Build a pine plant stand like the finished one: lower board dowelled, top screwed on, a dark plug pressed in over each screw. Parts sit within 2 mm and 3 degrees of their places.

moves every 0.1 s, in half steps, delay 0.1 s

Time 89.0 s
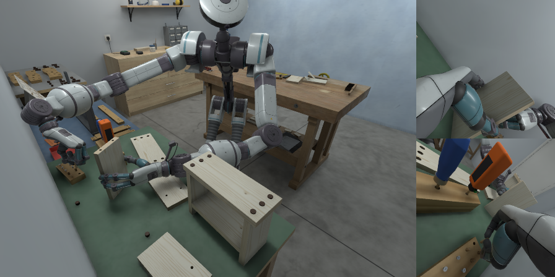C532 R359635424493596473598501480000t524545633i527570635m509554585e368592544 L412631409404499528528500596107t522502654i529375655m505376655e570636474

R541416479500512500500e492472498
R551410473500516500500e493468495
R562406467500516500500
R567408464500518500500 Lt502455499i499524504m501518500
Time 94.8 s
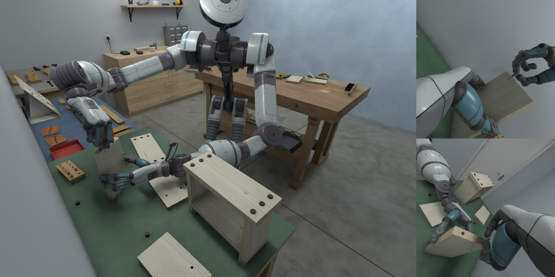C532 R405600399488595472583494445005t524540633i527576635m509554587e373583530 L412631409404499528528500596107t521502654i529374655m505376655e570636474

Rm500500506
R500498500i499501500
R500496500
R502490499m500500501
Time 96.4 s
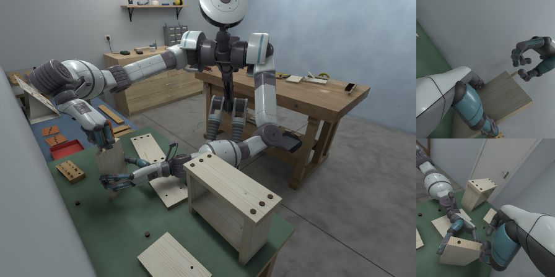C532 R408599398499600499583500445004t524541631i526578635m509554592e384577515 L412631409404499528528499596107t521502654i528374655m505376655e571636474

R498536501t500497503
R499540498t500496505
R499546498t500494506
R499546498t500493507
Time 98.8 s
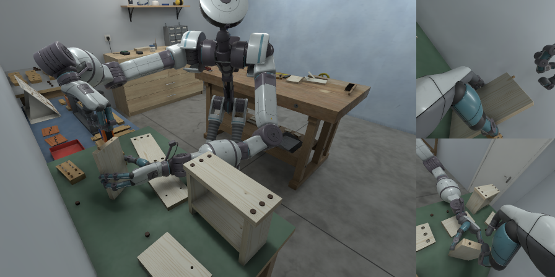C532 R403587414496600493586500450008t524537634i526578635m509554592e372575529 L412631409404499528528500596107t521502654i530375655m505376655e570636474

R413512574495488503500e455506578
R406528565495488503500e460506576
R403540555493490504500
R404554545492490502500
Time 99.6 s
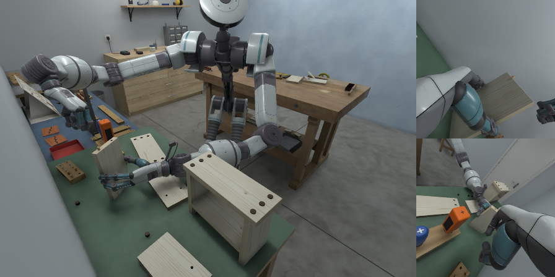C532 R367607433493598481593499463006t524539633i526578635m509554592e361583553 L412631409404499528528500596107t521502654i530375655m505376655e571636474

R439598498493490504500e503524510
R447602491491490505500e508528498
R458600487493490504500e513532490
R467592486493492504500
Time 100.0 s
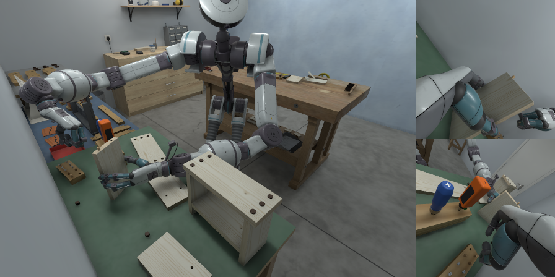C532 R355627432493597476596500470006t524539633i526578635m509554593e363588553 L412631409404499528528500596107t521502654i530375655m505376655e570636474

R480580489495494503500
R488566491
R494554494498498504500
R499542498
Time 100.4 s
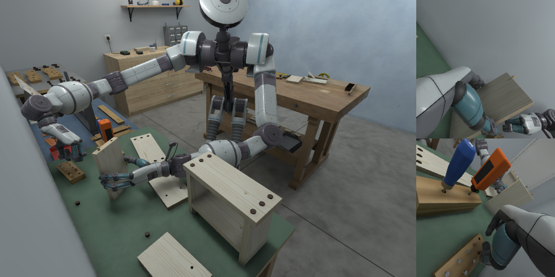C532 R352642430492596473596501473006t524539633i526578635m509554593e365594550 L412631409404499528528500596107t521502654i530375655m505376655e571636474

R501530502
R501514502
R500504500
hold
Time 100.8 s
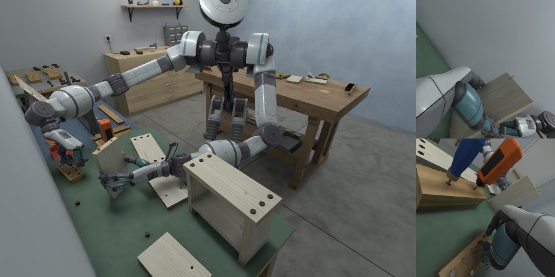C532 R352646430491596473596502474006t524539633i526578635m509554593e366596551 L412631409404499528528500596107t521502654i530375655m505376655e571636474

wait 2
R500502500
R498508501
R498516501501500497500
R497522499
R499522498
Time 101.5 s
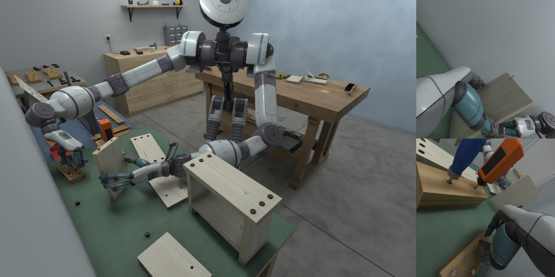C532 R351648430492596473596501474006t524539633i526578635m509554593e367597550 L412631409404499528528500596107t521502654i530375655m505376655e571636474

R500520500
R503514501 Lt505456498i499524504
R501510502
R500506500
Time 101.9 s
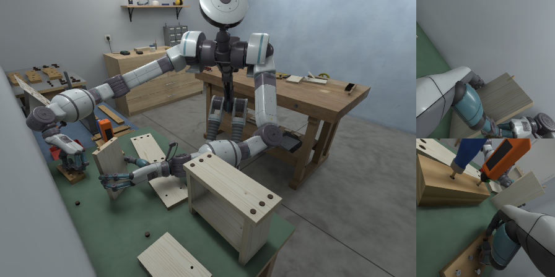C532 R351652430492596473596500474006t524539633i526578635m509554593e367598550 L412631409404499528528500596107t522501654i529374655m505376655e571636474

hold
hold
Ri500500501 Lt502457498
hold
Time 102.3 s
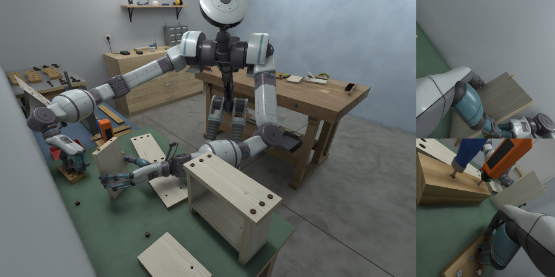C532 R351652430492596473596500474006t524539633i526577635m509554593e367598550 L412631409404499528528500596107t523501654i529374655m505376655e571636474

hold
Ri500500501
Lt501457498
Rt500501500i500499501
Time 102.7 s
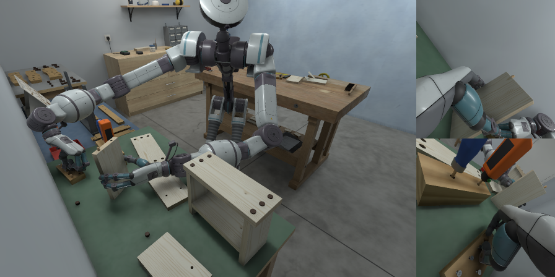C532 R351652430492596473596500474006t524539633i526577635m509554593e367598550 L412631409404499528528500596107t523501654i529374655m505376655e571636474

Rt500505500i500495501
R498502501
Rt500504500i500495500
Rt501503500i501495500
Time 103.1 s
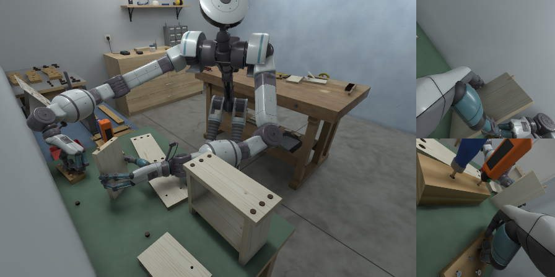C532 R351652430492596473596500474000t524543633i527573636m509554593e367598550 L412631409404499528528500596107t522501654i529374655m505376655e571636474

Rt500503500i500495500
Rt500504499i500495500
Rt500500499i500499500
Rt501502498i501498498m500500497
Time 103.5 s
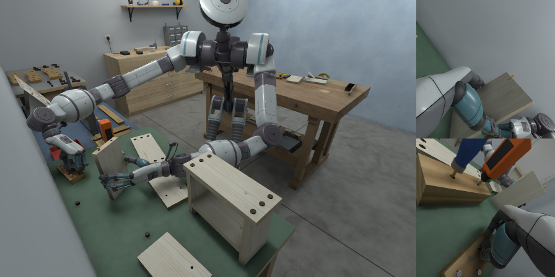C532 R351652430492596473596500474000t524545634i527569636m509554592e367598550 L412631409404499528528500596107t522501654i529374655m505376655e571636474

Rm500499496 Lt501456498m502519500
R500502500t501504499i501497499m500500496
R500500500m500500496
Rm500500496
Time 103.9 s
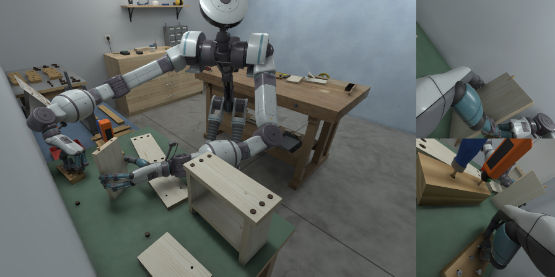C532 R351652430492596473596501474000t524545633i528569635m509554588e367598550 L412631409404499528528500596107t521501654i530374655m505375655e571636474

Ri500497499m500500496
Rm500500496
Rt500503498m500501497
R500500500m500501498
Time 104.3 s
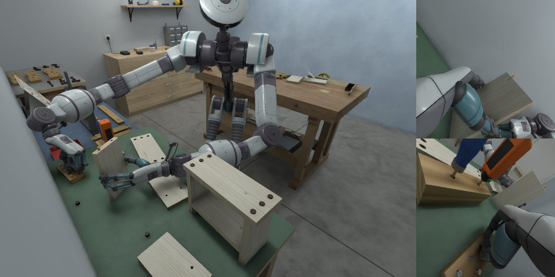C532 R351652430492596473596501474000t524545633i528569635m509554583e367598550 L412631409404499528528500596107t521501654i530374655m505375655e571636474

Rt500503499m500501499
Rt501502499i500498499m500500501
Rm500500502
hold
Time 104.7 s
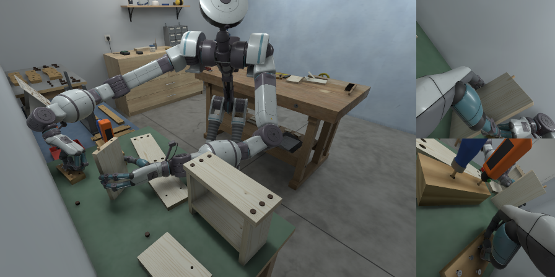C532 R351652430492596473596501474000t524545633i527569635m509555582e367598550 L412631409404499528528500596107t521501654i530374655m505375655e571636474

Rm500500502
R500498500e498492504
R500494500
R498488501
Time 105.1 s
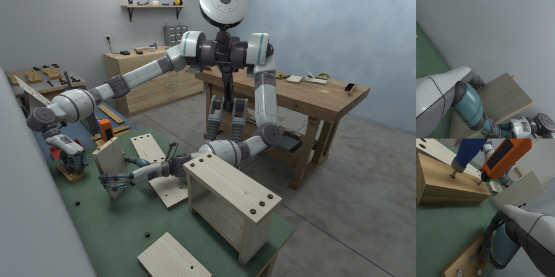C532 R351651429492596473596501474000t524545633i527569635m509554584e367597550 L412631409404499528528500596107t521501654i530374655m505375655e570636474

R501486502
R500482500
R500480500
R498476501
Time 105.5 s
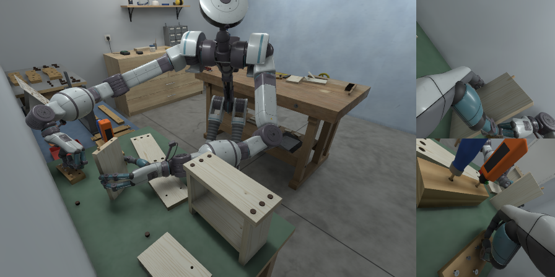C532 R351648430492596473596501474000t524545633i527569635m509554585e366596550 L412631409404499528528500596107t521501654i530374655m505375655e570636474

R500470500
R500460500
R504452500500502500500
R512440498500504500500
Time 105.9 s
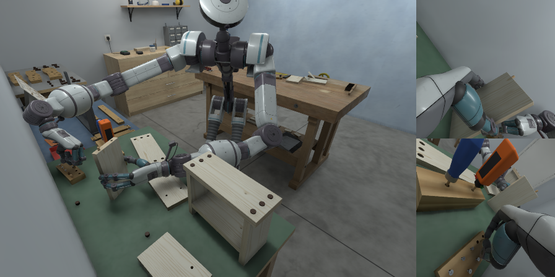C532 R351642429492596473596501474000t524545633i527569635m509554585e365593550 L412631409404499528528500596107t521501654i530374655m505375655e570636474

R527430494500506500500
R544418489500508500500e489472509
R561412486500510500500
R572410485500510500500
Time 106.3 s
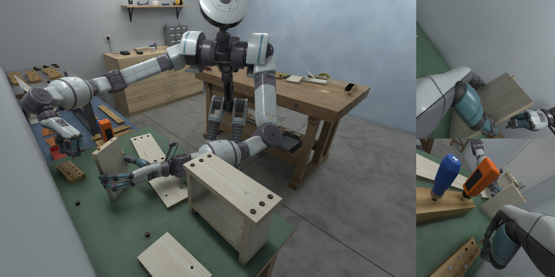C532 R358627428491596473595501469000t524545633i527569635m509554585e363588552 L412631409404499528528500596107t521501654i530374655m505375655e570636474

R577412482500510500500
R580416480500510500500
R584416478500510500500e502476483
R587420478500510500500e503474477 Lt503456498i498524504
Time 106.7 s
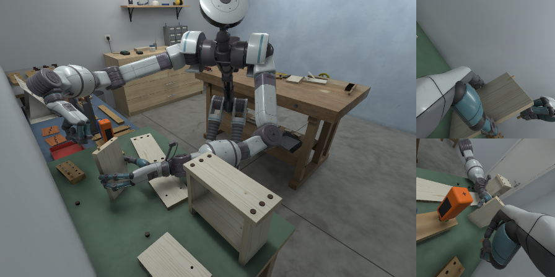C532 R376607423488596475592501461000t524545633i527569635m509554585e363584549 L412631409404499528528500596107t521501654i530374655m505375655e570636474

R588422478499510498500e507476475
R593428477499510498500
R595434476498512501500
R592448476498510501500
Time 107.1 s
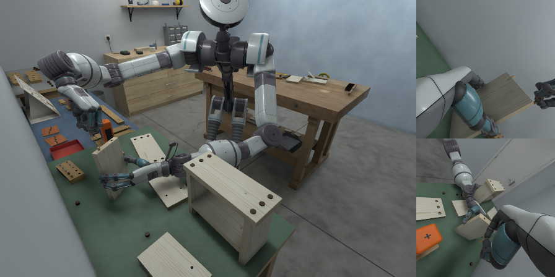C532 R392594419487596475589501455000t524545633i527569635m509554585e365579543 L412631409404499528528500596107t521501654i529374655m505375655e570636474

R584462478499508498500
R566488483499508498500
R544512489
R522530494e502508499
